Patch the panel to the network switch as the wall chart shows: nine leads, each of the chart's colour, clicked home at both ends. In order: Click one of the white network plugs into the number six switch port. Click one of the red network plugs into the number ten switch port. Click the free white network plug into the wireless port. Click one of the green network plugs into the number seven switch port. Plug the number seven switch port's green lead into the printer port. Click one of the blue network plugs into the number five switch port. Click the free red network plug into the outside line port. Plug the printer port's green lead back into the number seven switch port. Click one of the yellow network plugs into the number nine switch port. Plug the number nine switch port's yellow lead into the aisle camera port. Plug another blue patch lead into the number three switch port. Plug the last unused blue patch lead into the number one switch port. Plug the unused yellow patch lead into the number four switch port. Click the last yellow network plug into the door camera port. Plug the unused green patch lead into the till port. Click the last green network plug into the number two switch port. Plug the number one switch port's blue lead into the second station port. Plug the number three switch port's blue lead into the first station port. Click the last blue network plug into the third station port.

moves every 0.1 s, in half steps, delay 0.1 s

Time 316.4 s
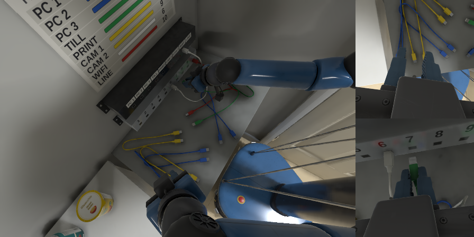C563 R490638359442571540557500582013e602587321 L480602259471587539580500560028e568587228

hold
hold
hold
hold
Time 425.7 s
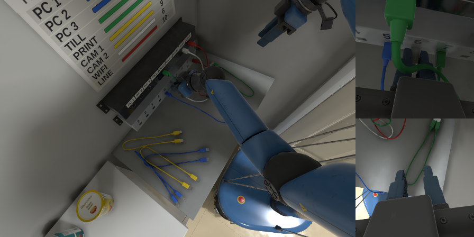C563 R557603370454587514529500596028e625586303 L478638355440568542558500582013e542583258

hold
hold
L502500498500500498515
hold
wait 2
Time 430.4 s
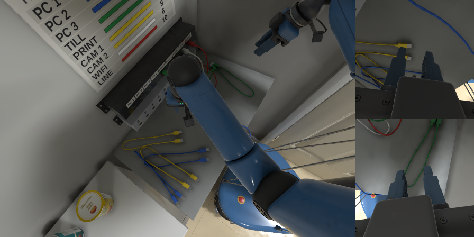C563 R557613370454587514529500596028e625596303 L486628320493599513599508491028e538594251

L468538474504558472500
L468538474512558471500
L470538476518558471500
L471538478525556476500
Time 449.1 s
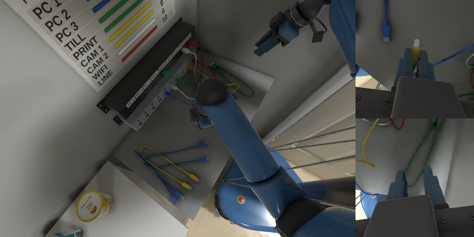C563 R557612370454587514529500596028e625596303 L503638313492599515484484597011e548598239

L522452534551534483500
L523450538556530486500
L524450542561524489500
L522450544563518490500
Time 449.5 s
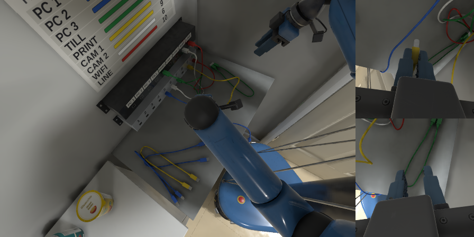C563 R557612370454587514529500596028e626596303 L508627321512584553504447584011e551598232

L519450547566512492500
L515450550566504494500
L510454553567496496500
L501458559565488498500
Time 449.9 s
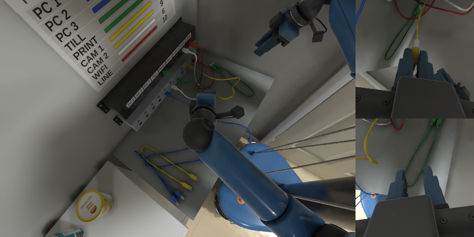C563 R557612370454587514529500596028e626596303 L512616332520549585506413549011e556598227

L490464566562478501500
L477472573558470502500
L458488581543460499500
L443502586524458497500
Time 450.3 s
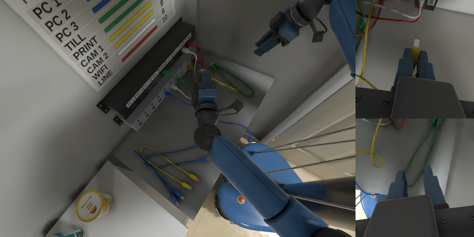C563 R557612370454587514529500596028e626596303 L508608346502507600502400507011e557598225

L441514574510472498500
L443518558502486498500
L451512539
L467506526
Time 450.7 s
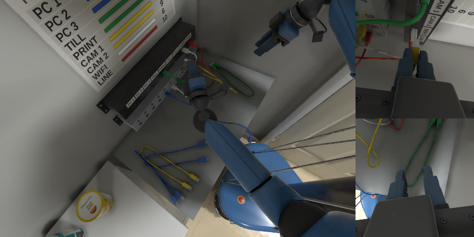C563 R557613370454587514529500596028e626596303 L495611361484499599500400499011e549598236

L485504514
hold
hold
hold
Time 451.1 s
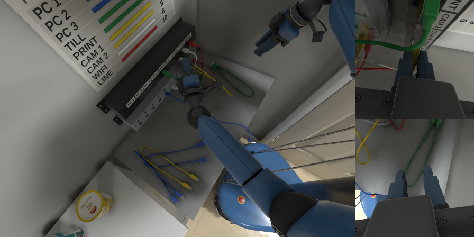C563 R557612370454587514529500596028e626596303 L492611363484500599500400500011e546597241

hold
hold
hold
hold
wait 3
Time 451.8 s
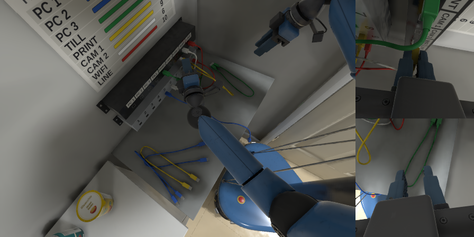C563 R557612370454587514529500596028e626596303 L492611363484500599500400500011e546597241

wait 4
L493498504500502500500
L488498509500504500500
L486500509
L488502509
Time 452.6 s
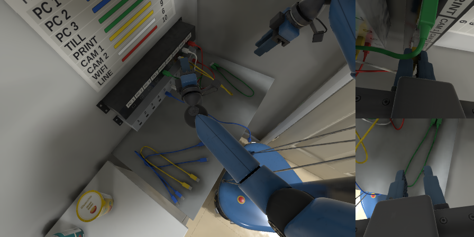C563 R557612370454587514529500596028e626596303 L490611365486500599500400500011e544597243

L488500511
L488500509
L491500504
hold
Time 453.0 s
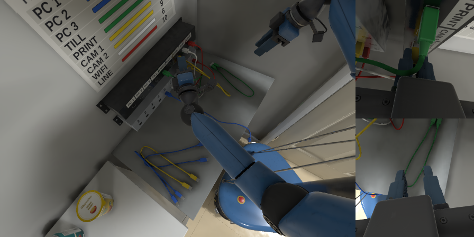C563 R557612370454587514529500596028e626596303 L488611366487500599500400500011e542596245

L495500503
hold
L495500503
L491500506
L486498511
L486498511
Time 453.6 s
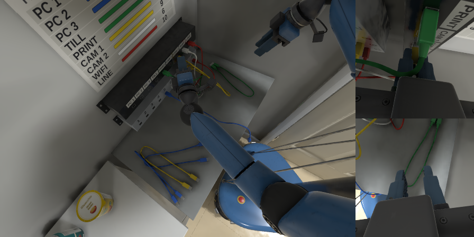C563 R557612370454587514529500596028e626596303 L487611367487500599500400500011e542596246

L486498509
L486498509500498500500
hold
hold
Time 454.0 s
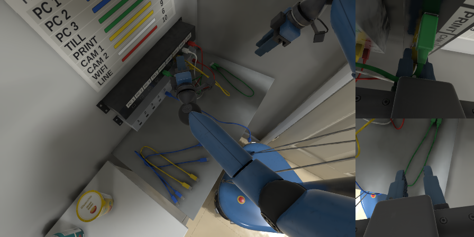C563 R558612370453587514529500596028e626596303 L487611367488500599500400500011e541596247

L495498505
L500498500
L502498500
L503500497
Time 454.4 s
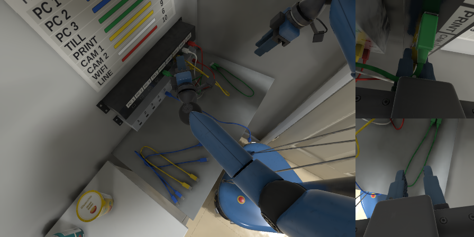C563 R557612370454587514529500596028e626596303 L487611367487500599500400500011e541596246

hold
hold
L497498503
L490498508
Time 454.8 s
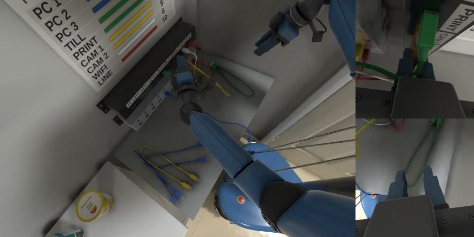C563 R557612370454587514529500596028e625596303 L487611367486500599500400500011e542596246

L486498511497500495500
L482498512494498491500
L483500514
L481500514
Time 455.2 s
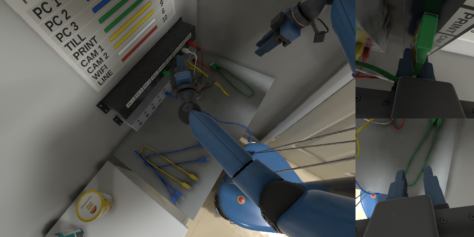C563 R558612369453587514529500596028e626596303 L487611367488503599497400502011e541596247

L481500514503496503500
L483500514506496507500
L488500511506496509500
L486500509504496507500
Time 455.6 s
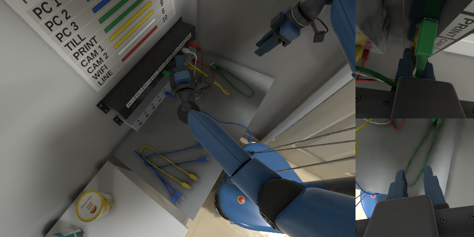C563 R558612370454587514529500596028e626596303 L486611368488500599499400500011e540595247

L486498509500498502500
L486498509497498497500
hold
L486498509500496498500
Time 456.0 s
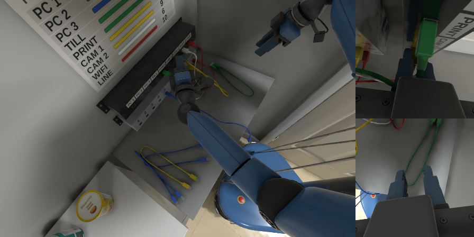C563 R558612370453587514529500596028e626596303 L486611368488500599500400500011e540595248

hold
hold
L493498506
L500498500
L502498500
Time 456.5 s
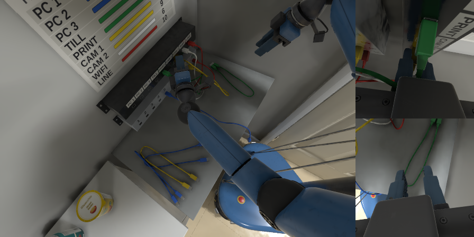C563 R558612370453587514529500596028e626596303 L486611368487500599500400500011e540595247

L503500497
hold
hold
L503498497500500500517
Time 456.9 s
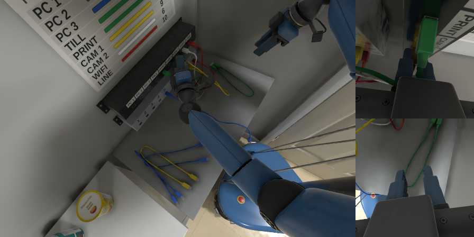C563 R557613370454588514529500596028e625596303 L486611368486500599500400500011e541596247

hold
hold
hold
hold
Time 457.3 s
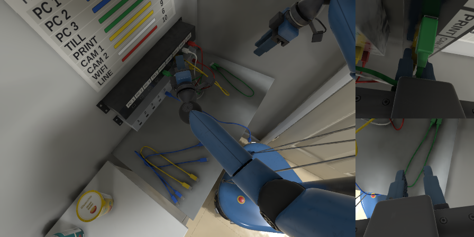C563 R557613370454588514529500596028e625596303 L486611368486500599500400500016e541596246

hold
L502500491
L507502478
L514502460
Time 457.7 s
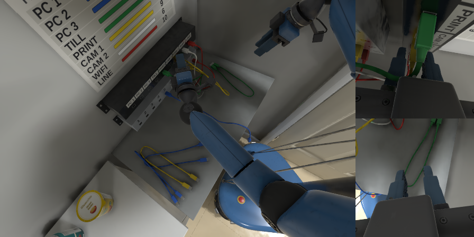C563 R557612370454587514529500596028e626596303 L487611367486500599500400500028e542596245

L522498442
L534484433
L548458438500502500500
L549448452
